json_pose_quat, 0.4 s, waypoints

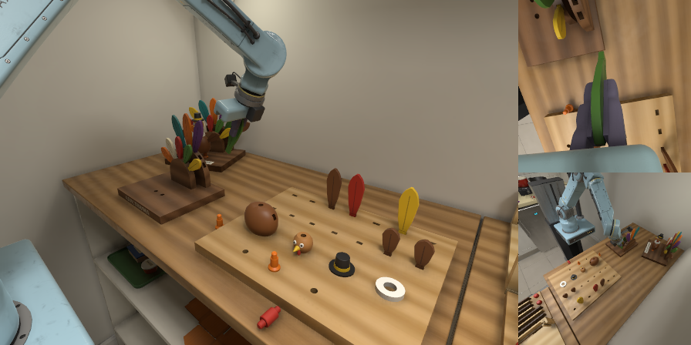R 617 97 197, 1 48 -88, 100 -3 0, 6. Base. Camera 144 -400 363, 69 62 -38, 66 -75 -1
{"arm": {"position": [0.617, 0.097, 0.197], "rotation": [0.173, -0.694, -0.675, -0.179], "gripper": 0.006}, "base": [0.000, 0.000, 0.000]}

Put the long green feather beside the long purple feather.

{"arm": {"position": [0.591, 0.161, 0.179], "rotation": [0.237, -0.676, -0.655, -0.240], "gripper": 0.000}}
